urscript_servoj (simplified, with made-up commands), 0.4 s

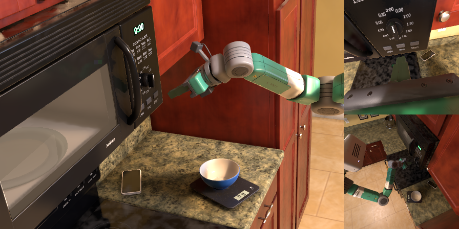R joints 43 51 -65 116 -162 80 39, 623 63 524, 86 7 -50, 8 -100 0, 0. Torso joints 505. Camera 16 1185 1109, 43 -78 -45, -89 -44 -10
servoj([0.7510, 0.8940, -1.1284, 2.0271, -2.8333, 1.3979, 0.6850])
rq_move(255)
set_torso([0.505])

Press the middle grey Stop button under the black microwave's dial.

servoj([0.6680, 0.9127, -1.1171, 1.7971, -2.8543, 1.2303, 0.6692])
rq_move(254)
